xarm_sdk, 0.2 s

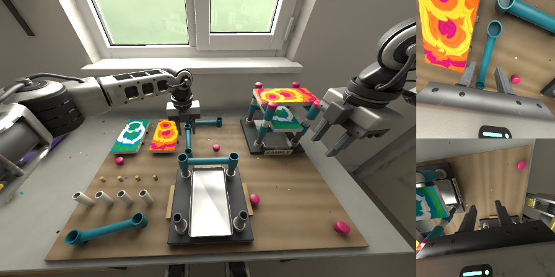R 344 -300 209, 0 0 -100, -99 -10 0, 42. L 537 66 91, -1 0 -100, 10 -100 0, 44. Base. Head -2 45. Camera 121 -3 462, 71 -3 -71, -4 -100 0
right.set_servo_cartesian([344.3, -299.8, 209.2, 179.7, 0.0, -84.2])
right.set_gripper_position(322)
left.set_servo_cartesian([537.2, 66.1, 90.9, -180.0, 0.6, 5.5])
left.set_gripper_position(337)
base.move(0.0, 0.0, 0.0)
head.move(-2.1, 44.9)

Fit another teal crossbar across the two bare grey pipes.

right.set_servo_cartesian([344.2, -299.7, 209.3, 179.7, 0.0, -84.2])
left.set_servo_cartesian([537.9, 64.9, 83.0, -180.1, 0.2, 5.2])
base.move(-0.1, 0.0, 0.0)
